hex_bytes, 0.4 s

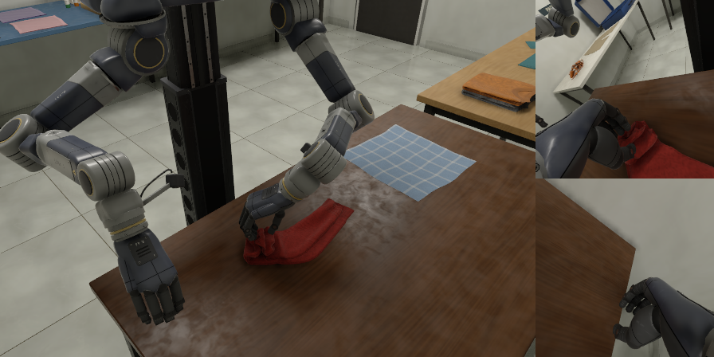R -182 583 441, 0 100 0, 59 0 -80, 28, tips 15 25 124, 21 69 125, 4 68 125, -12 69 122, -28 71 109. L -19 642 682, -5 100 1, 99 5 -9, 22, tips 15 -28 124, 21 -65 126, 4 -65 125, -12 -65 122, -28 -68 109. Base. Camera 835, -1 59 81, 100 1 0

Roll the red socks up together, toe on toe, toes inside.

800800800800800800B428008008008008008008008008008008008008008008007F55E17C352D7FF800C6A800800800800800800800800800800800800800800800800800800
